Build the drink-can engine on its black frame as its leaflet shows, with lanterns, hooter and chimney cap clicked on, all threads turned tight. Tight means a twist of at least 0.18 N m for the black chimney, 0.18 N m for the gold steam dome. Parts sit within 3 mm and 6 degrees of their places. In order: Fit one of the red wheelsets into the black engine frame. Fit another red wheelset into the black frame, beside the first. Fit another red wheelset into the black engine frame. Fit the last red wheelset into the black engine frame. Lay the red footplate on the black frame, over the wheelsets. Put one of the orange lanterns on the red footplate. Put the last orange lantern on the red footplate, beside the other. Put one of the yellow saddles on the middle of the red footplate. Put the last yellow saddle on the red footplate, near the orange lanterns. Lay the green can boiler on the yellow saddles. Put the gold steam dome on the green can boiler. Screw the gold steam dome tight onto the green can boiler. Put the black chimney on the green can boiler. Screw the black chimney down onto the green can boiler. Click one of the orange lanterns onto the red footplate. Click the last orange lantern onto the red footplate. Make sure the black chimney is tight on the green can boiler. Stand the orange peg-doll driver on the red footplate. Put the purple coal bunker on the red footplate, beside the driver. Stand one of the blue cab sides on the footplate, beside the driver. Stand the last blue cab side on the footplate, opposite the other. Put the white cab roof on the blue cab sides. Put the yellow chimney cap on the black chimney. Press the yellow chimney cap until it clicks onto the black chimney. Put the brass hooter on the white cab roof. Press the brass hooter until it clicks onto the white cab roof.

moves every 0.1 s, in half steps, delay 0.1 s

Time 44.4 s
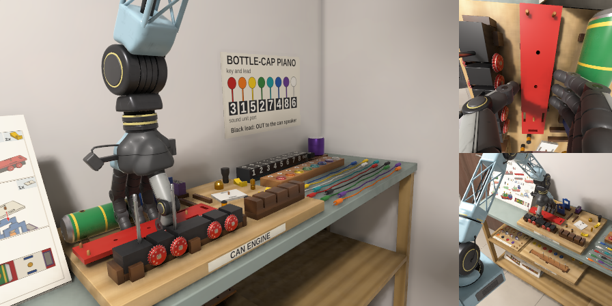C511 R460557386499600502431498572064t500456676i530543678m500543678r470542678e520401337

hold
R500500500t500499500
Rt500504500i500496500m500497501r500496500
Rt500506500i500495500m500496501r500495500
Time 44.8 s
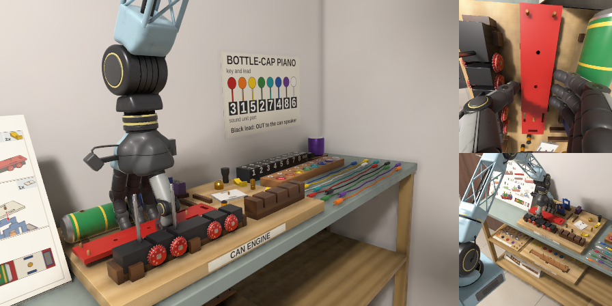C511 R460557386499600502431498572064t500456676i530543678m500543678r470542678e520401338

Ri500495500m500495501r500495500
Rt500506500i500495500m500495500r500495500
Rt500502500i500499500m500499500r500499500
Rt500512497i500494499m500495499r500494499
Rt500522493i500489497m500490497r500489497
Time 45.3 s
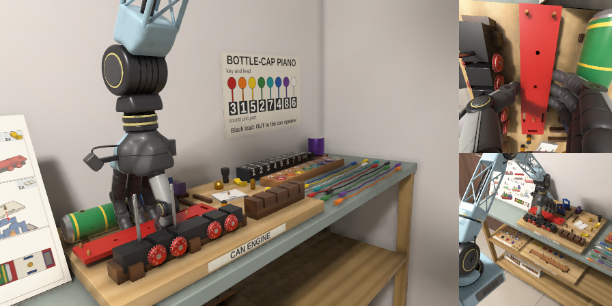C511 R460557386499600502431498572055t500460677i530538679m500538679r470538679e520401337

Rt500526492i500486497m500487497r500486497
R500488500t500524493i500487497r500487497
R500468500t500522493i500488497
R500452500t500521494m500489498
